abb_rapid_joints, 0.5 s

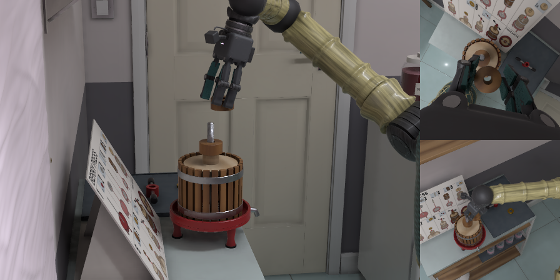R joints 148 53 62 113 113 87 54, 638 -258 330, 31 -1 -95, -2 -100 0, 52. Torso joints 422. Camera 1324 1150 685, -41 -87 -28, -90 43 1
MoveAbsJ [148.5,53.1,61.5,113.0,112.8,86.7,54.3], vmax, fine, tool0;
g_MoveTo 52.2;
Set_torso [422.3];

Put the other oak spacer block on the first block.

MoveAbsJ [147.9,52.0,61.9,112.9,113.1,85.4,54.7], vmax, fine, tool0;
g_MoveTo 42.7;
